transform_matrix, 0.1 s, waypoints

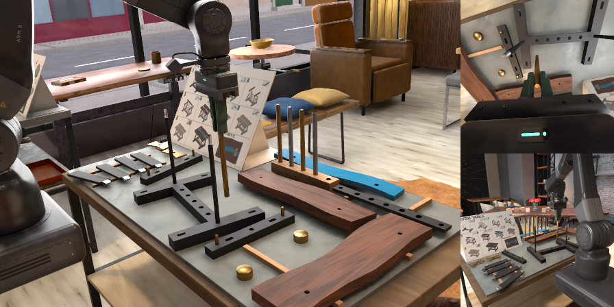R 479 -206 237, 1 0 -100, 15 99 0, 11. Base. Camera -71 -1003 532, 55 76 -35, 79 -60 -8
matrix: -0.988 0.154 0.007 0.479 0.154 0.988 0.001 -0.206 -0.007 0.002 -1.000 0.237; gripper: 0.011
base: 0.000 0.000 0.000

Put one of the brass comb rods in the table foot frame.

matrix: -0.995 0.102 0.005 0.442 0.102 0.995 0.005 -0.198 -0.004 0.005 -1.000 0.229; gripper: 0.000
